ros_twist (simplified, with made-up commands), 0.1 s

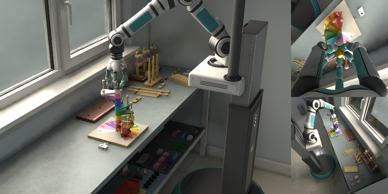R 492 383 1016, 0 0 -100, 100 -1 0, 25, tips 0 -20 146, 20 -7 147, 14 16 147, -12 16 146, -17 -10 145. Base. Camera -553 2126 1865, 41 -81 -41, -89 -45 0

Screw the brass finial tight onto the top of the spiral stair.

twist: {linear: {x: 0.000, y: 0.000, z: 0.000}, angular: {x: 0.00, y: 0.00, z: 0.00}}
gripper: {position: 0.037}
thumb: {thumb_x: 0.000, thumb_y: -0.017, thumb_z: 0.003}
index: {index_x: 0.020, index_y: -0.006, index_z: -0.002}
middle: {middle_x: 0.006, middle_y: 0.017, middle_z: -0.001}
ring: {ring_x: -0.011, ring_y: 0.009, ring_z: 0.004}
little: {little_x: -0.020, little_y: 0.010, little_z: 0.006}
cmd_vel: {linear: {x: 0.000, y: 0.000}, angular: {z: 0.00}}
